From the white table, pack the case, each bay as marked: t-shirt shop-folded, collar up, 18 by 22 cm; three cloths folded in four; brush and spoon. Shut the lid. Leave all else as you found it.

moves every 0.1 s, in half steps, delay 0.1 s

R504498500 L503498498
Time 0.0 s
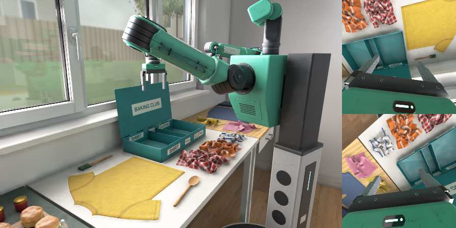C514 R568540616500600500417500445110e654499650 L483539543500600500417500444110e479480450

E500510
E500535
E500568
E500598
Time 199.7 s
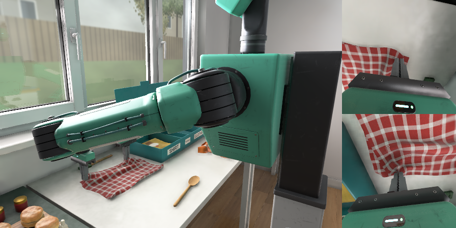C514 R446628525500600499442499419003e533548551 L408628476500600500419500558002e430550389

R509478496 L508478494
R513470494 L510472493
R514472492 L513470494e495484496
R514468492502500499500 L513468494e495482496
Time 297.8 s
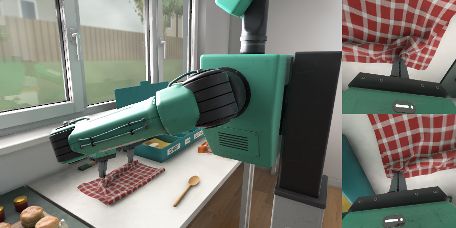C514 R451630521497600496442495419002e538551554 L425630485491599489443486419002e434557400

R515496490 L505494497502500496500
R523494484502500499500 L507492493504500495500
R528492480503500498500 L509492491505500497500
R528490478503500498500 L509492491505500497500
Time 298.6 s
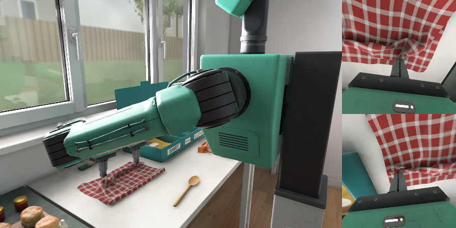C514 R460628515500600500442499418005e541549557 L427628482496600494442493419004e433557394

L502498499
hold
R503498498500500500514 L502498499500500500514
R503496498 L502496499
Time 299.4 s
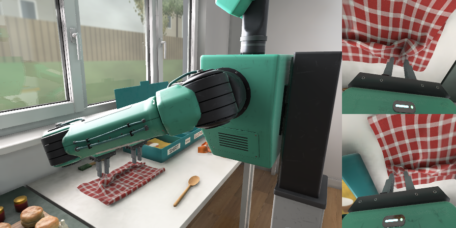C514 R461626515500600499442499419031e542548558 L426625482497600496442495419032e432555393

R500472503 L493470493505498497500
R501472504 L487472492505500497500
R499476506500500500504 L482480488505500497500
R494486512 L472488481503500498500
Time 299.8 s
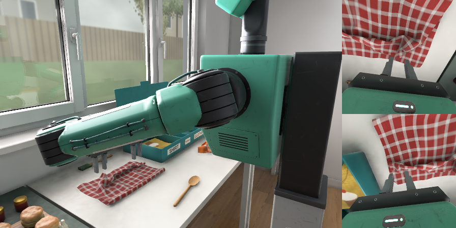C514 R460621516500600499442499419035e542546559 L423620481500600499442500418032e431554389

R488494518 L460492474502500499503
R480498524 L454494469
R475498527 L454496469
R480502524 L462500473
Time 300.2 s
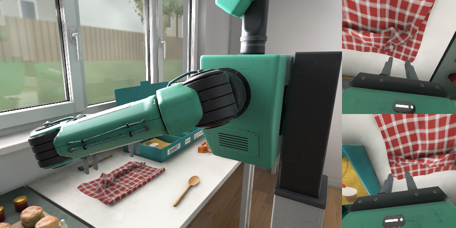C514 R456620521500600499442499419035e540546558 L414619474501600500442501418035e430552383

R487506516e490498492 L472504481
R494512512 L481512487
R496514508 L489520491
R499518506 L493524493
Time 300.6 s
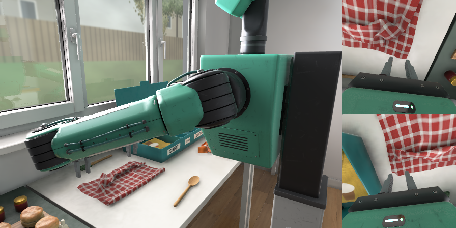C514 R453623524500600499442499419035e539546557 L409622471501600500442501419035e430553381

R500516503 L495520496
L499510498
L502502499
L502498499
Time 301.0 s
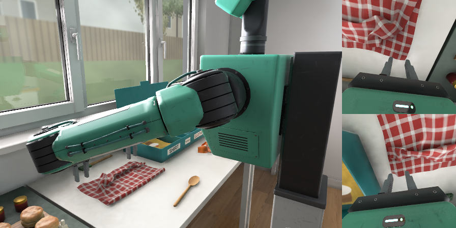C514 R453625524500600499442499419035e539547556 L408625471501600500442501418035e431555382

hold
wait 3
L501496502
hold
hold
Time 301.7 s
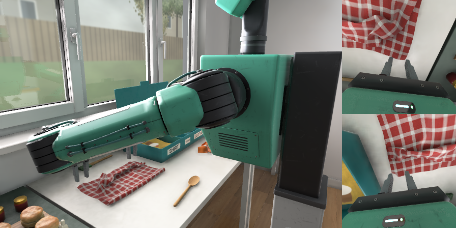C514 R453625524500600499442499419035e539547556 L407625471501600500442501418035e431555382

hold
R501504502 L502504499500502500500e499496508
R501510502 L502510499
R500516503 L501514502498504501500
R500520503 L503520500
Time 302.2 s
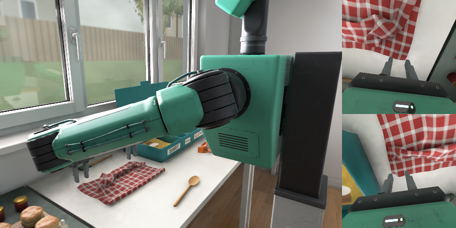C514 R453627525500600499442499419035e539549555 L407627471501600500441500419035e431554383

R500522503 L503522500501504502500
R498522504 L501520502501506502500
R500516503503498500500 L501516502
R501512502 L502512499500502500500
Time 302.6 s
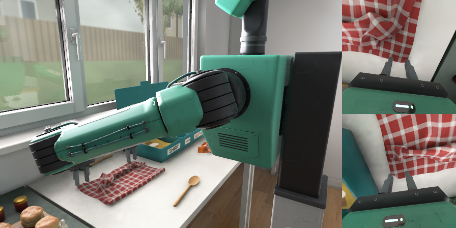C514 R452632526500600500442500418035e538551554 L407631472500600500438500421035e431557384

R501504502500500500500 L502506499
L502500499500500500497
hold
hold
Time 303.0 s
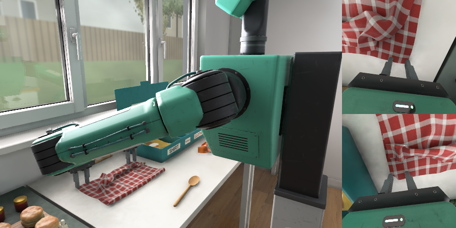C514 R452633526500600500442500418035e538552554 L407633471500600500438500422032e432557384

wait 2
R502500499 L503500500
R502504499 L503502500500500500503
R503506500 L502506499
R503506500 L502508499
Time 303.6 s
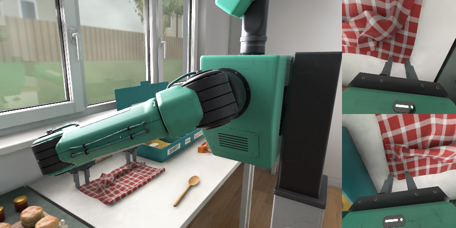C514 R452634526500600500442500418035e538552554 L407633472500600500438500422035e432557384

R502508499
R502510499
hold
R502508499
hold
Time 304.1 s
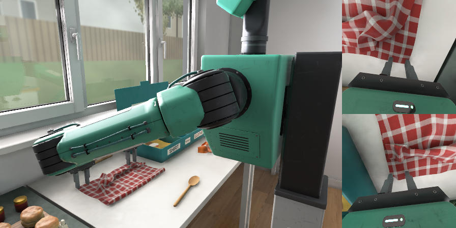C514 R452634526500600500442500418035e537552553 L407633472500600500438500422035e432557384

hold
hold
L502508499
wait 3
R503506500
R503506500500500500495 L502508499500500500495
R502508499
L502506499
hold
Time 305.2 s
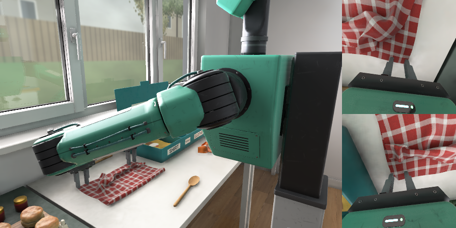C514 R452634526500600500442500418030e537552553 L407633472500600500438500422030e432557384

R503506500500500500496 L502508499500500500496
hold
hold
R503508500 L502506499
R503508500500500500495 L502506499500500500494
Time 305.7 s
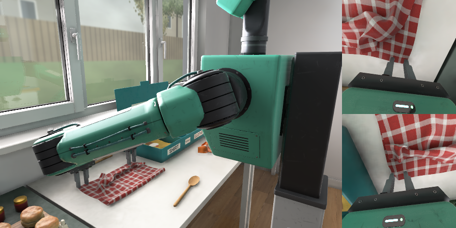C514 R452634526500600500442500418027e538552553 L407633472500600500438500422027e432557384

L502508499
R503508498
hold
R502508499500500500496 L502508499500500500496
hold
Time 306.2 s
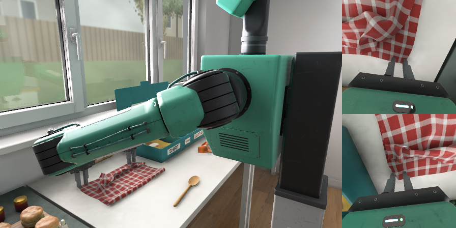C514 R452634526500600500442500418020e537552553 L407633472500600500438500422019e432558384

hold
L502506499
R504508499500500500494 L502508499500500500494
hold
hold
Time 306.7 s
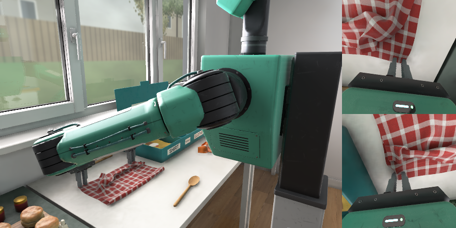C514 R452634526500600500442500418015e538552553 L407633472500600500438500422014e432558384

hold
R503508500500500500495 L503506498500500500496
L503506498500500500505
L503508500500500500490
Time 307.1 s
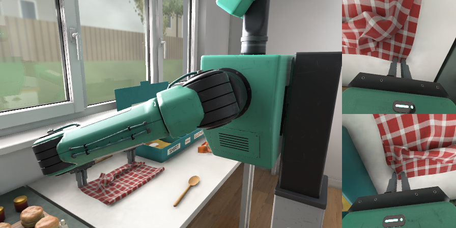C514 R452634526499600500442500418013e538552553 L407633471500600500438500422011e432558384

hold
R504508499499500498495 L504508499500500500509
hold
hold
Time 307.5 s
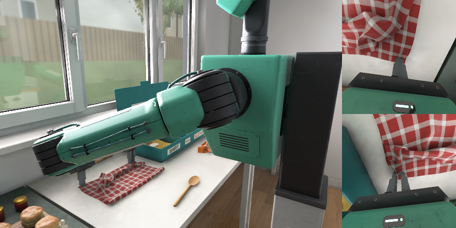C514 R452634526500600500442500418012e538553553 L407633472500600500438500422006e432558384

hold
R503508500500500500494 L502506499500500500495
hold
R503508500502500499495 L502508499
R503508500502500499495
